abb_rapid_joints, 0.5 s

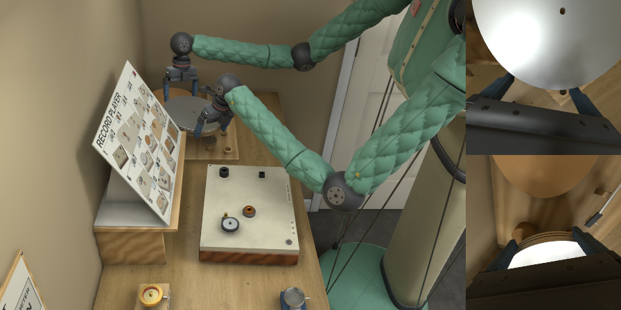R joints 32 24 -22 81 43 -98 74, 862 -292 963, 4 20 -98, -83 -54 -15, 110. L joints 26 6 -45 95 16 -91 -5, 732 -109 937, 28 -13 -95, -77 -63 -14, 110. Torso joints 943. Base. Camera 662 1109 1790, -1 -79 -62, -100 -2 4
T_ROB_R: MoveAbsJ [32.0,24.2,-21.9,81.2,42.7,-97.6,74.4], vmax, fine, tool0;
T_ROB_R: g_MoveTo 110.0;
T_ROB_L: MoveAbsJ [25.8,5.8,-44.9,94.6,15.6,-91.4,-4.9], vmax, fine, tool0;
T_ROB_L: g_MoveTo 110.0;
Set_torso [942.5];
Set_base [0.0,0.0,0.0];

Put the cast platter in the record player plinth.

T_ROB_R: MoveAbsJ [29.6,24.3,-21.4,85.6,43.2,-99.1,76.6], vmax, fine, tool0;
T_ROB_R: g_MoveTo 109.7;
T_ROB_L: MoveAbsJ [24.3,7.1,-44.8,98.2,15.8,-90.8,-5.0], vmax, fine, tool0;
